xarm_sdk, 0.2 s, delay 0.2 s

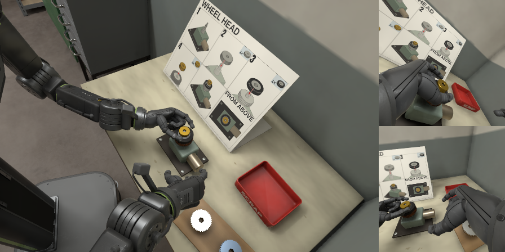R 466 -171 943, 11 70 -71, 99 -16 0, 45, tips 12 0 104, 13 79 105, 5 37 62, -8 34 55, -18 33 50. L 501 -41 911, 60 -78 -17, -79 -61 -1, 26, tips 14 -13 104, 13 -66 105, 5 -37 56, -9 -36 51, -18 -34 44. Base. Camera 374 -377 1458, 21 53 -82, 96 -25 9
right.set_servo_cartesian([465.9, -170.6, 943.1, 179.9, -45.0, 81.0])
right.set_gripper_position(473)
right.move_thumb(12.3, 0.3, 104.4)
right.move_index(12.7, 78.6, 104.9)
right.move_middle(5.0, 36.8, 62.3)
right.move_ring(-8.4, 33.7, 55.3)
right.move_little(-18.0, 33.1, 50.0)
left.set_servo_cartesian([500.7, -40.8, 911.1, -178.3, -80.0, -53.8])
left.set_gripper_position(275)
left.move_thumb(13.7, -12.8, 104.0)
left.move_index(12.9, -65.6, 104.7)
left.move_middle(5.4, -37.3, 56.3)
left.move_ring(-8.7, -36.4, 51.2)
left.move_little(-18.4, -33.8, 44.4)
base.move(0.0, 0.0, 0.0)

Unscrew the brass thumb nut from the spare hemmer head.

right.set_servo_cartesian([465.8, -170.6, 943.1, 179.9, -45.0, 81.0])
right.set_gripper_position(471)
right.move_thumb(12.3, 0.4, 104.4)
right.move_index(12.7, 78.7, 104.9)
right.move_middle(5.0, 36.8, 61.6)
right.move_ring(-8.5, 33.7, 54.5)
right.move_little(-17.5, 33.2, 49.3)
left.set_servo_cartesian([500.3, -41.0, 910.8, -170.8, -73.7, -64.2])
left.set_gripper_position(0)
left.move_thumb(14.3, -38.1, 97.8)
left.move_index(14.9, -43.0, 99.5)
left.move_middle(5.4, -36.5, 59.9)
left.move_ring(-8.7, -33.9, 53.0)
left.move_little(-17.4, -33.3, 48.2)
base.move(0.1, -0.2, 0.0)
